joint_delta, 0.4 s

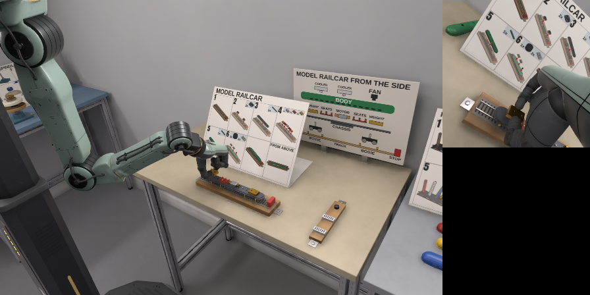R joints 53 -6 119 30 -87 -46, 410 -243 62, 5 0 -100, 100 -3 5, 7, tips 22 37 129, 24 72 131, 8 54 76, -13 52 67. Torso joints 728. Base. Camera -256 -928 723, 62 60 -51, 64 -76 -12

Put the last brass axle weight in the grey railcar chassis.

R502503492498500490493t500505498i501495498m500499501r500500500 B500500500
